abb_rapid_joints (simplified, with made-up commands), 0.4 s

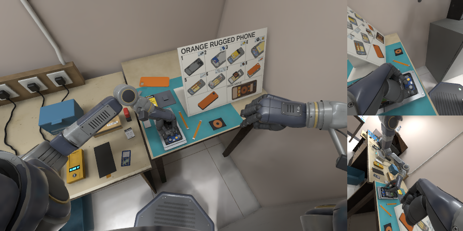R joints 92 69 -81 119 124 -67 -64, 350 -172 221, 23 40 -89, 11 90 43, 0, tips 21 44 80, 17 48 124, 6 43 74, -10 40 66, -22 39 60. L joints 52 46 -84 97 80 -74 -15, 382 56 42, -38 -17 -91, -49 87 4, 4, tips 15 -33 125, 15 -60 126, 7 -43 73, -10 -40 65, -21 -39 58. Torso joints 554. Base. Head 6 56. Camera 103 7 603, 55 6 -83, 11 -99 0
T_ROB_R: MoveAbsJ [92.3,68.8,-80.8,119.4,124.1,-66.6,-63.9], v10, fine, tool0;
T_ROB_R: g_MoveTo 0.0;
T_ROB_R: Set_thumb [21.2,44.1,80.3];
T_ROB_R: Set_index [17.4,47.5,124.1];
T_ROB_R: Set_middle [5.8,43.4,74.1];
T_ROB_R: Set_ring [-10.2,40.3,66.0];
T_ROB_R: Set_little [-22.3,38.7,59.9];
T_ROB_L: MoveAbsJ [52.3,46.2,-83.7,97.3,79.6,-74.1,-15.0], v10, fine, tool0;
T_ROB_L: g_MoveTo 3.8;
T_ROB_L: Set_thumb [15.1,-33.1,124.5];
T_ROB_L: Set_index [15.5,-60.4,125.8];
T_ROB_L: Set_middle [6.5,-43.5,73.4];
T_ROB_L: Set_ring [-9.7,-40.0,65.3];
T_ROB_L: Set_little [-21.1,-39.3,58.5];
Set_torso [554.4];
Set_base [0.0,0.0,0.0];
Set_head [6.1,56.1];

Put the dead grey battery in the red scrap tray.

T_ROB_R: MoveAbsJ [92.3,68.8,-80.8,119.5,124.1,-66.6,-63.9], v10, fine, tool0;
T_ROB_R: Set_thumb [21.2,43.9,80.7];
T_ROB_R: Set_index [17.4,47.6,124.1];
T_ROB_R: Set_middle [5.8,42.9,74.6];
T_ROB_R: Set_little [-22.3,38.7,59.8];
T_ROB_L: MoveAbsJ [50.6,47.3,-82.3,95.2,81.4,-74.9,-17.1], v30, fine, tool0;
T_ROB_L: Set_thumb [15.3,-32.7,124.6];
T_ROB_L: Set_index [15.3,-60.1,125.8];
T_ROB_L: Set_middle [6.5,-43.5,73.7];
T_ROB_L: Set_ring [-9.7,-39.9,65.8];
T_ROB_L: Set_little [-21.1,-39.3,59.5];
Set_base [0.1,0.0,0.0];
Set_head [5.9,56.0];
